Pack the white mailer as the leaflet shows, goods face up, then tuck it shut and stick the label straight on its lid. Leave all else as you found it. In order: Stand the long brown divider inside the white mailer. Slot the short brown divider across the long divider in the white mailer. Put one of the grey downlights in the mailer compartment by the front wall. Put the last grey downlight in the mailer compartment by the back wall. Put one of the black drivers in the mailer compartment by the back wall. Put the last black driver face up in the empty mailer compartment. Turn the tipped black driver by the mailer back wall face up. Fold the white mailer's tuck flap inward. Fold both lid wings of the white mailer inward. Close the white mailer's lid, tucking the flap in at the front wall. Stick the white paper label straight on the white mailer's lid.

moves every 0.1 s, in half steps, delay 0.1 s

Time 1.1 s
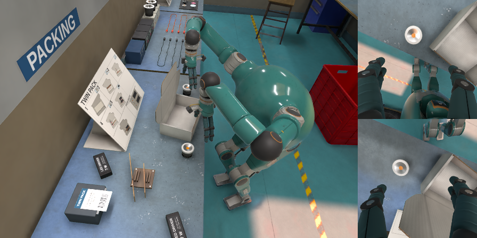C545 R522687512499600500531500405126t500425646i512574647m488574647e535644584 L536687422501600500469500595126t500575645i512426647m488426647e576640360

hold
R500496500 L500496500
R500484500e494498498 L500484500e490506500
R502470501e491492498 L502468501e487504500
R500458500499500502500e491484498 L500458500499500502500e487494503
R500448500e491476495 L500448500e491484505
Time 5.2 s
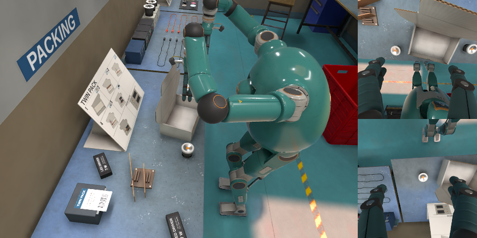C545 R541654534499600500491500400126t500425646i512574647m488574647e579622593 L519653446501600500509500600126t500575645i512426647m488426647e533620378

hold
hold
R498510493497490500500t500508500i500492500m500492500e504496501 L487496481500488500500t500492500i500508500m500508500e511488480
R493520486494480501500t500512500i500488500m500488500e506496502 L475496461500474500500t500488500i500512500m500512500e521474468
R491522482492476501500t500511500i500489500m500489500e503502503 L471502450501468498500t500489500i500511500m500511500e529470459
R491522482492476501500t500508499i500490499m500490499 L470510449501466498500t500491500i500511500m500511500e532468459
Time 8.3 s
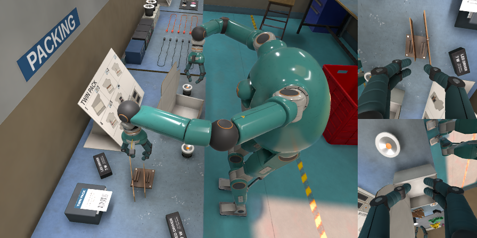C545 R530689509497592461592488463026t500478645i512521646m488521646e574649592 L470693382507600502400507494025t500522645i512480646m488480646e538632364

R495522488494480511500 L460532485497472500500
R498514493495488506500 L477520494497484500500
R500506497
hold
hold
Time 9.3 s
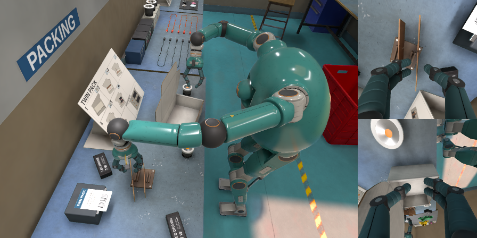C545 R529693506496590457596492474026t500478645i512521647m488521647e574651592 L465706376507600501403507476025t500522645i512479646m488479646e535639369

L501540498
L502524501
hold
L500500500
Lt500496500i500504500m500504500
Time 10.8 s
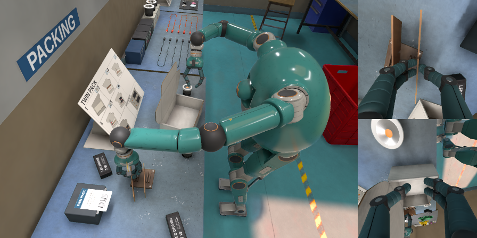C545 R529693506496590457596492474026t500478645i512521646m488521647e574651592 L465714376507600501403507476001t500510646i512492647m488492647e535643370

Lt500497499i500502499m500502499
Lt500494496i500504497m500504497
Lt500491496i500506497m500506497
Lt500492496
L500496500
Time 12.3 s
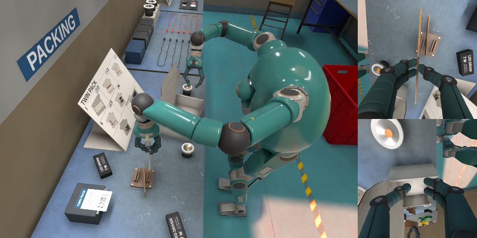C545 R529693506496590457596492474026t500478645i512521647m488521647e574651592 L485686390506600500401506490000t500509645i512493646m488493646e546626354

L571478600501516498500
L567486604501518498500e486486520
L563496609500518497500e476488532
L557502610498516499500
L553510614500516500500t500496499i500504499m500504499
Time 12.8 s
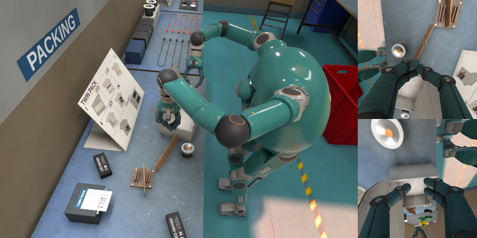C545 R529693506496590457596492474026t500478645i512521647m488521647e574651592 L505682421506600499400507507000t500505643i512496645m488496645e543622359

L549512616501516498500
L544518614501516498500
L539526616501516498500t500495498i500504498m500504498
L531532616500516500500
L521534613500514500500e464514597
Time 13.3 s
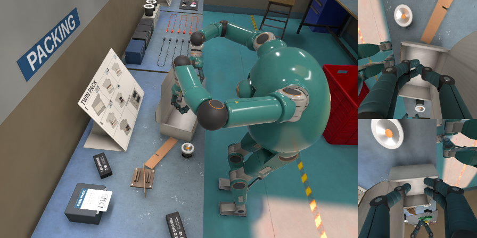C545 R529693506496590457596492474026t500478645i512521647m488521647e574651592 L516686449507600498402507521000t500505644i512497645m488497645e533624375

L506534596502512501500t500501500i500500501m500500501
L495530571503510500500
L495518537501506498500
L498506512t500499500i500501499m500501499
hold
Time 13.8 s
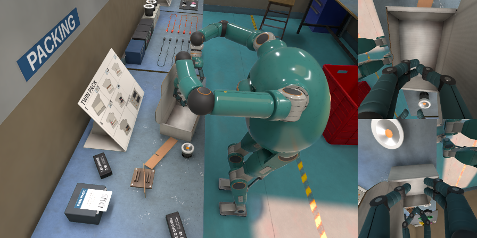C545 R529693506496590457596492474026t500478645i512521647m488521647e574651592 L517693468507600497405508529000t500506644i512496646m488496646e527628396

L498500499502500501500
L499500494
L498500467502504501500t500507501i500493501m500493501
L498500436502508501500t500520502i500481502m500481502
L499498403500512503500t500528501i500476501m500476501
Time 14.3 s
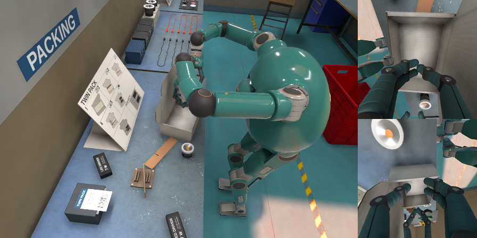C545 R529693507496590457596492474026t500478645i512521647m488521647e574651592 L516693463506600498405506531000t500510645i512493646m488493646e527628393

L500498383500514503500t500523500i500476500m500476500
L494502376500514503500
L485508376500514503500
L467520382500516503500e554498410
L450534394502516504500e545508433
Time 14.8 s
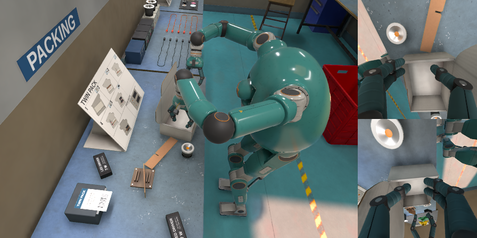C545 R529693506496590457596492474026t500478645i512521647m488521647e574651592 L514694432503600499410503543053t500536646i512466647m488466647e538628366

L428548420500514503500e521520468
L414556447500514503500e497528500
L419554475500514503500
L435546493500510503500
L463526501
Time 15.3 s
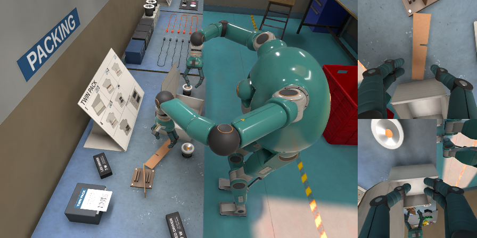C545 R529693507496590457596492474026t500478645i512521647m488521647e574651592 L493708416501600500417500555054t500536646i512465647m488465647e540635360

hold
hold
hold
hold
L499500502t500505502i500494501m500494501
Lt500515503i500482503m500481503
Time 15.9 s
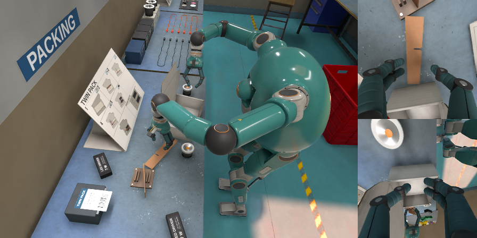C545 R529693506496590457596492474026t500478645i512521647m488521647e574651592 L492710416500600500417500555054t500537646i512465647m488465647e540635361

L500500500500502500500t500530502i500474502m500474502
Lt500530499i500468498m500469498
L500500500500500500500t500523497m500478497
hold
Lt500505498
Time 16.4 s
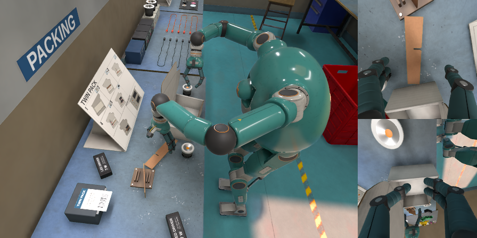C545 R529693506496590457596492474026t500478645i512521647m488521647e574651592 L492710416500600500417500556126t500573647i512429647m488429647e540635361

Lt500501499
Lt500496500i500504500m500503500
L500504500t500488500i500512500m500511500
L501508498t500488500m500511500
L501510498t500490499i500510499m500510499
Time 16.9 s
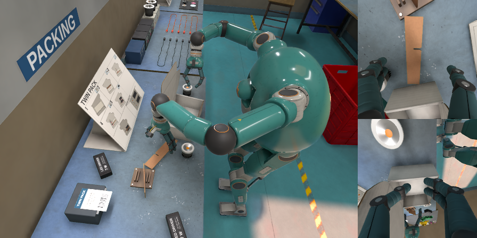C545 R529693506496590457596492474026t500478645i512521647m488521647e574651592 L492710416500600500417500556114t500566646i512435647m488434647e540636361

L501510498t500493499i500511499m500510499
L501510498t500495500i500511500m500510500
L501510498t500495500i500512500m500511500
L501510498t500494500i500513496m500512498
L501510498500498500500t500492500i500512492m500511495
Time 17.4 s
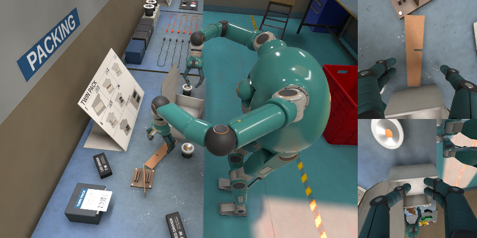C545 R529693506496590457596492474026t500478645i512521647m488521647e574651592 L492713416500600500417500556087t500556646i512452646m488451647e540637361

L501510498t500491500m500512489
L501510498t500491498i500504493m500506493
L501510498t500491494i500503495m500504493
L501510498t500491491
L503510500t500495494m500501498
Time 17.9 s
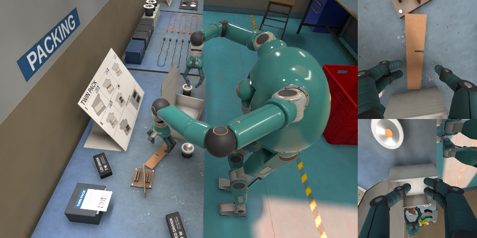C545 R529693506496590457596492474026t500478645i512521647m488521647e574651592 L493715415500600500417500555060t500542642i512465636m488465636e540638360

L501510498t500496494
L501510498t500498500i500501500m500501500
L501510498t500498501i500503499m500503499
L501510498t500500499i500500499m500499500
L501510498t500500497i500499500m500499500
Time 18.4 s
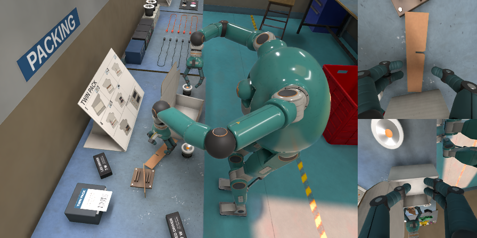C545 R529693506496590457596492474026t500478645i512521647m488521647e574651592 L493718415500600500417500555052t500536637i512467634m488467634e540639360

L501510498
L501510498
L501510498500498500500
L501510498
L501510498
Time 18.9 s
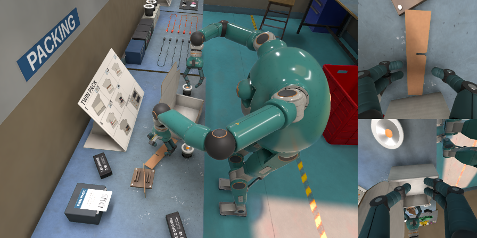C545 R529693506496590457596492474026t500478645i512521647m488521647e574651592 L493721415500600500416500554053t500536634i512465635m488465634e540641360

L501510498
hold
hold
hold
L500504500
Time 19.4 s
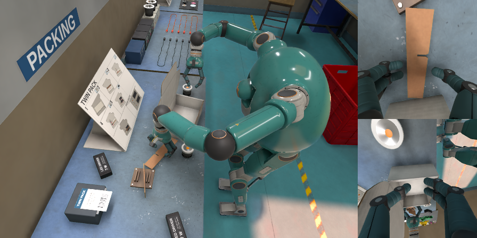C545 R529693506496590457596492474026t500478645i512521647m488521647e574651592 L494722414500600500416500554053t500536634i512465635m488465634e540641360

L502510501
L502514501
L500514500
L498512499
L500508500
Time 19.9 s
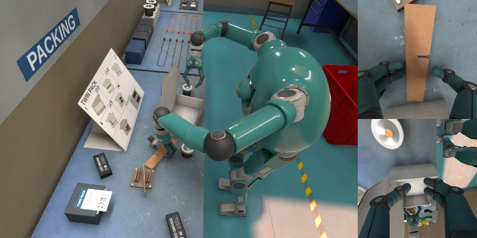C545 R529693506496590457596492474026t500478645i512521647m488521647e574651592 L494725415500600500416500554053t500536634i512465635m488465634e540643361

hold
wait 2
L501502498t500497497
L501506498t500497499i500502499m500502499
L501508498t500499498i500503496m500502496
Lt500499500i500501500m500501500
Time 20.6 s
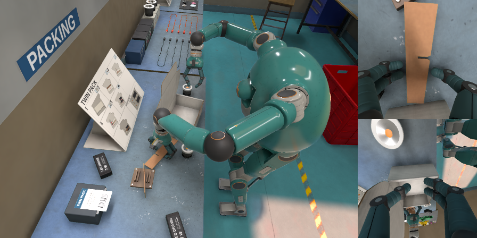C545 R529693506496590457596492474026t500478645i512521647m488521647e574651592 L494727414500600500416500554050t500534632i512466634m488466634e540644361

L500504500t500498500i500501500m500502500
Lt500495499i500503500m500504500
L500504500i500504499m500504499
Lt500497499m500503499
L500502500t500498497i500503497m500503497
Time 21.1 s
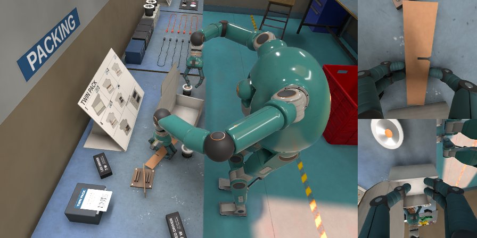C545 R529693506496590457596492474026t500478645i512521647m488521647e574651592 L494727414500600500416500554043t500530631i512469632m488470632e540644361

Lt500505499i500497499m500497499
Lt500506499i500496499m500496499
Lt500505500m500496500
Lt500501500i500499500m500499500
hold
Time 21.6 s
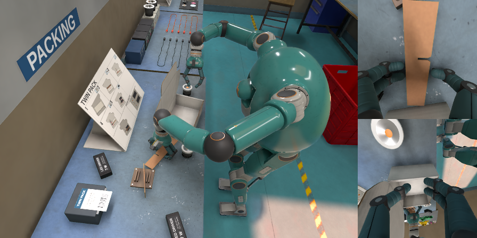C545 R529693506496590457596492474026t500478645i512521647m488521647e574651592 L494728414500600500416500554049t500534629i512467631m488468630e540644361

hold
hold
L500504500
hold
L500504500
hold
Lm500500501
Li500500501
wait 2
Lt500495500i500505500m500505500
hold
Li500505500m500505500
Lt500496500i500505500m500505500
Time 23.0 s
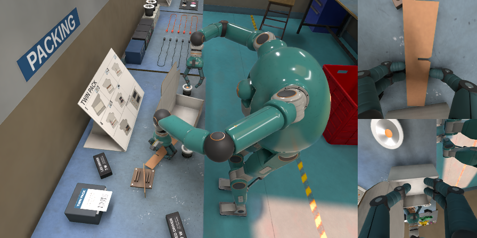C545 R529693506496590457596492474026t500478645i512521647m488521647e574651592 L494728414500600500416500554042t500530630i512471630m488471630e540644361

L500502500t500498499i500501500m500501500
Lt500496498i500501499m500502499
Li500501499
Lt500496499i500502500
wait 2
L498492499
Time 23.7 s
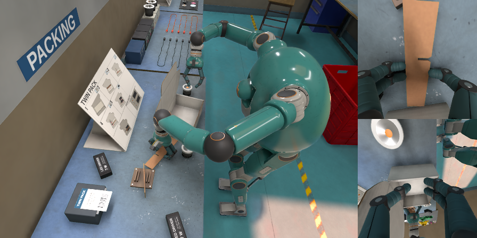C545 R529693506496590457596492474026t500478645i512521647m488521647e574651592 L494728414500600500416500554040t500529629i512472630m488472630e540644361

L498486499
L498480499
L500480497
L498480496
L498482499
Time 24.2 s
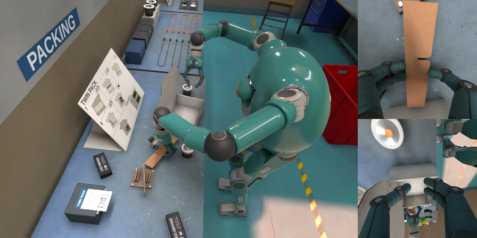C545 R529693506496590457596492474026t500478645i512521647m488521647e574651592 L494723414500600500416500554040t500529629i512471631m488472630e541642360

L498482499
L500484497
L500490497
hold
hold
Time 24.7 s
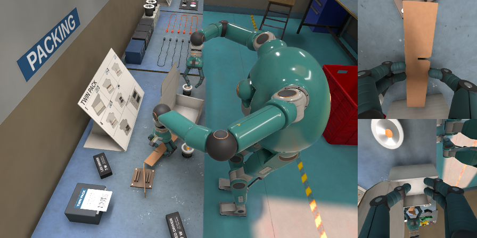C545 R529693506496590457596492474026t500478645i512521647m488521647e574651592 L494720413500600500416500555040t500529629i512471631m488472630e541640359

L501480498
L503460497
L504450495i500503499m500502500
R501500498500502500500 L507452495
R506496484495510496500 L505452494
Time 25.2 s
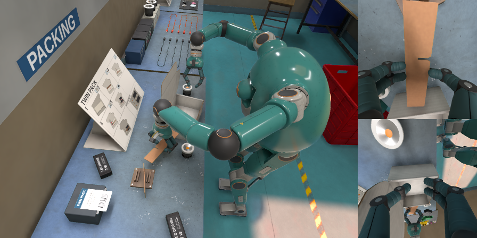C545 R529693506496590457596492474026t500478645i512521646m488521647e574651592 L494710412500600500416500554040t500529629i512472631m488472630e543636357

R511490471489520491500 L508454496
R513488462486524489500 L512458502504504501500
R513488462486526489500 L518464507507510504500
R513488462486528489500 L525472510513516506500
R515488460485528490500 L530476514519520508500
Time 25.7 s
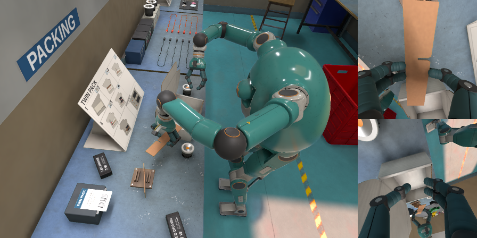C545 R532690497493585448587479455026t500478645i512521647m488521647e573653591 L498700413497600506420494560040t500529629i512472631m488472630e547631353

R513488459485526490500 L533480517522522508500
R512488458486526489500 L533482520522522508500
R512488458486526489500 L533484520522522508500
R510490456486526489500 L533486520522522508500
R510492456486526489500 L532486521521522509500
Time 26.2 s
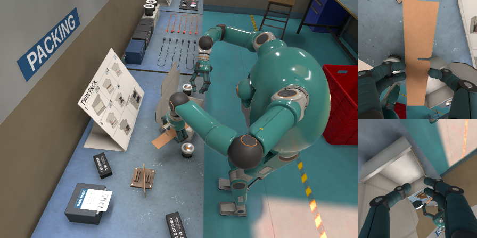C545 R535686485487578439571464439026t500478645i512521647m488521647e570657588 L507695419493596527435475571040t500529629i512472631m488472630e556630344

R507492454485524487500 L529490524521522509500
R505492453483522486500 L525494523521520512500
R504494451483522483500 L523496522520520517500
R504494449483522483500 L523498522520520517500
R504494449481522485500 L522502523520520517500
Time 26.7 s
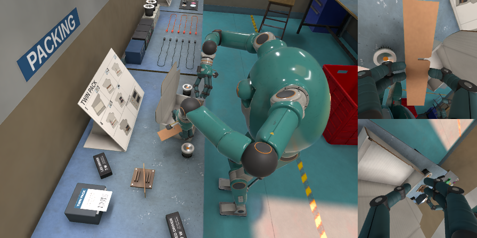C545 R536684472483570431551446433026t500478645i512521647m488521647e565663581 L514693426488588546454454576040t500529629i512472631m488472630e564629338

R501496449483522486500 L521502525520518517500e523496488
R501498449484522484500 L519502524520518517500
R501496446483522483500e478538458 L519502524520520517500
R501500446483522483500e477548455 L521508525519520515500
R499494448483520486500 L518500525519518515500
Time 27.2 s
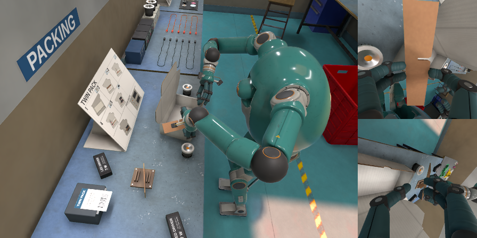C545 R536684458479562425530431434026t500478645i512521647m488521647e561670573 L519694432486577562473437572040t500529629i512472631m488472630e568630336

R500490453485518487500 L515496523517516517500
R502500473492512491500 L513504513511510509500
R499500492497506497500
hold
hold
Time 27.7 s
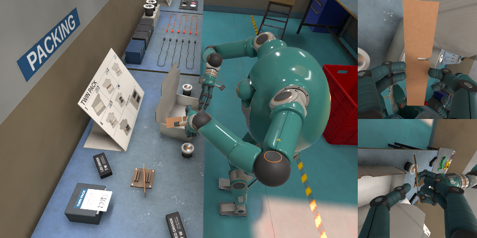C545 R536682450474557422518424438026t500478645i512521647m488521647e559678564 L522693436485569571486428567040t500529629i512472631m488472630e570632334

R500512487499498502500
R498522475496496505500
R494524469
R493522471
R492520472
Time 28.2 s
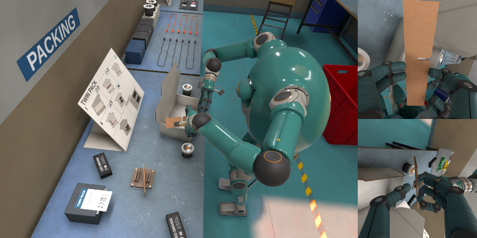C545 R535687445475556421521423439026t500478645i512521647m488521647e558682560 L522693436485569571486428568040t500529629i512472631m488472630e570632334

R492518475
R494510485
hold
hold
Rt500504500i500496500m500496500
Rt500505500i500495500m500495500
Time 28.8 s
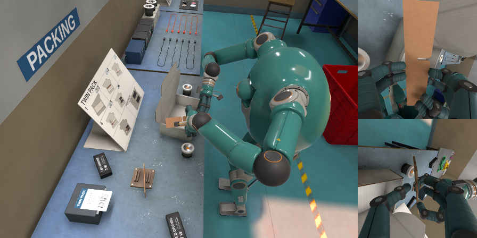C545 R534689441475556421521423439025t500479645i512520647m488520647e558684557 L522693436485569571486428568040t500529629i512472631m488472630e570632334

Rt500505500i500495500m500495500
Rt500505500i500495500m500495500
Rt500505500i500495500m500495500
Rt500505500i500495500m500495500
Rt500505500i500495500m500495500
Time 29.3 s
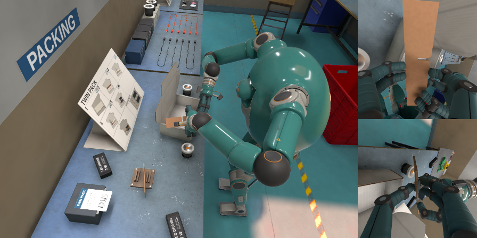C545 R534689441474556421521423439010t500486645i512513647m488513647e558684557 L522693436485569571486428568040t500529629i512472631m488472630e570632334

Rt500505500i500495500m500495500
Rt500505500i500495500m500495500
Rt500505500i500495500m500495500
Rt500502499i500498499m500498499
Rt500507496i500495497m500495497
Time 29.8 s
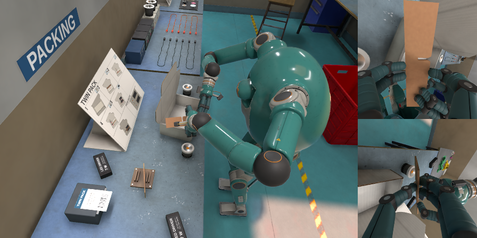C545 R534689441475556421521423439000t500491646i512508647m488508647e558684557 L522693436485569571486428568040t500529629i512472631m488472630e570632334

Rt500512493i500491495m500491495
hold
Rt500512494i500491496m500491496
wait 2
Lt500499500i500502499m500501500
Lt500500501i500501500m500501500
Lt500501500i500498500m500498500
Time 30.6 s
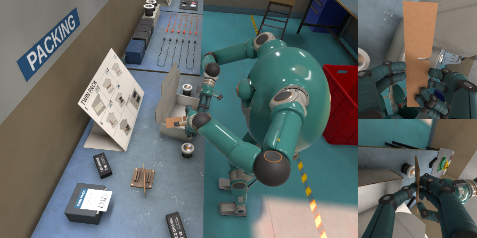C545 R534689441474556421521423439000t500492645i512508646m488507646e558684557 L522693436485569571485428567040t500529630i512472631m488472631e570632334

Lt500503499i500497500m500497500
Lt500504500i500495502m500495502
Lt500506505i500492508m500492508
Lt500509512i500489514m500489514
Lt500509512
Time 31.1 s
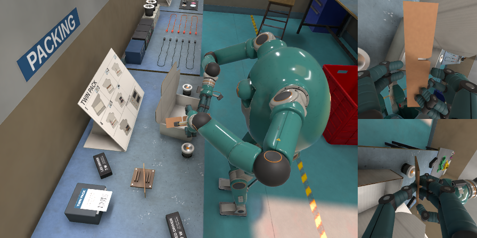C545 R534689441475556421521423439000t500492645i512508646m488507646e558684557 L522693436485569571486428568054t500535633i512464636m488464636e570632334

Lt500506508i500496506m500495506
Li500499502m500499502
hold
hold
Lt500501500
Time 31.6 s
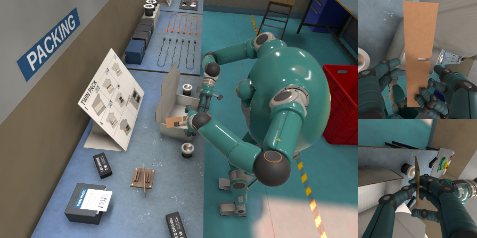C545 R534689441475556421521423439000t500492645i512508646m488507646e558684557 L522693436485569571486428568069t500543644i512457645m488457645e570632334

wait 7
L501494493
L504482483
L506474474
L503476471496498499500
R498500509503494505500 L497486472489492494500
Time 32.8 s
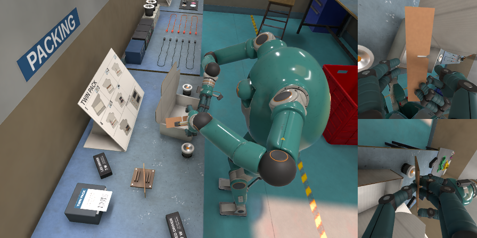C545 R534689441475556421521423439000t500492645i512508646m488507646e558684557 L522689432485569571485428568070t500544644i512457645m488457645e575628333

R493500521511486512500 L491494477480486489500
R491498529516480516500 L487500479475482487500
R490498534519478515500 L484502479473480486500
R490498534520476517500 L484504479473480486500
R490498534519476518500 L484504479473480486500
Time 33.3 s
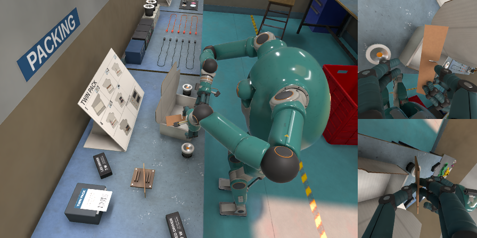C545 R532689448479563425538434435000t500492645i512508646m488507646e555672564 L519689425485583553468445577070t500544644i512457645m488457645e571626335

R492498535519476518500 L484502479472480487500e463498519
R491500536520476517500 L485502480472480487500e462494523
R489502535520476517500 L485502480473480486500e460498527
R486498535519476518500 L484500479473480486500e461498525
R488514537520474514500 L487514479472482484500e455508530
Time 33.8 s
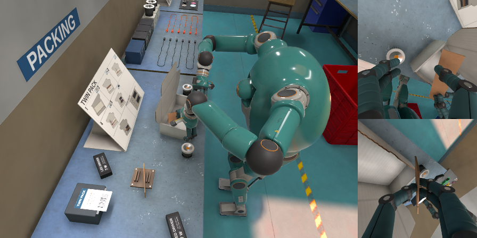C545 R530688457484572432560453436000t500492645i512508646m488507646e554662568 L516689419487594530450468580070t500544644i512457645m488457645e564625339

R484504536519472515500 L483502480472482487500e459506528
R484504536517472514500 L484500479475482487500
R485512537515470513500 L487508479475482487500
R482508537515470513500 L489500485479486491500
R481512536517470511500
